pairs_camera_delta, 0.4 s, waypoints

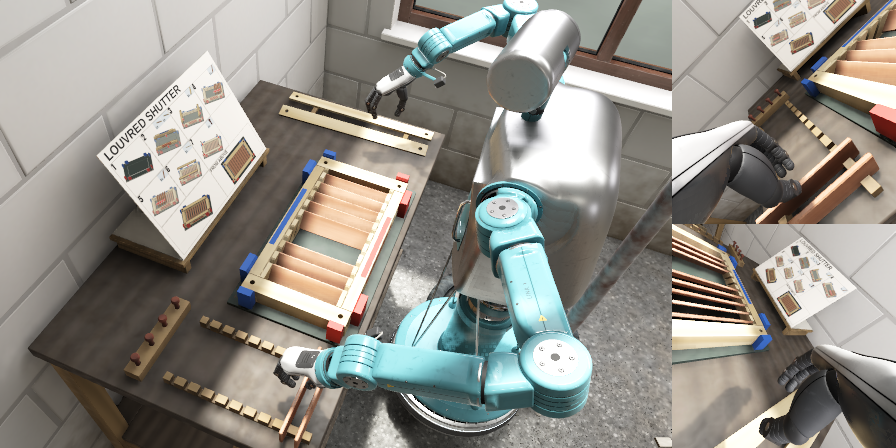R 140 -311 1484, -7 65 76, -99 7 -15, 49, tips 15 14 124, 21 79 126, 4 79 125. L -65 298 1008, -7 64 76, 93 32 -19, 15, tips 15 -32 125, 21 -62 125, 4 -62 126. Base. Camera 1040, 7 -65 -76

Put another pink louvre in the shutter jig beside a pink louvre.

R: position x=+0 y=+0 z=+0 grip=+1 thumb thumb_x=+0 thumb_y=+0 thumb_z=+0 index index_x=+0 index_y=+0 index_z=+0 middle middle_x=+0 middle_y=+0 middle_z=+0 | L: position x=-2 y=+19 z=+24 rotation rx=-0.3 ry=-0.2 rz=+0.2 grip=-9 thumb thumb_x=+0 thumb_y=-6 thumb_z=+0 index index_x=+0 index_y=+5 index_z=+0 middle middle_x=+0 middle_y=+6 middle_z=+0 | base forward=+0 left=+0 turn_left=+0.0
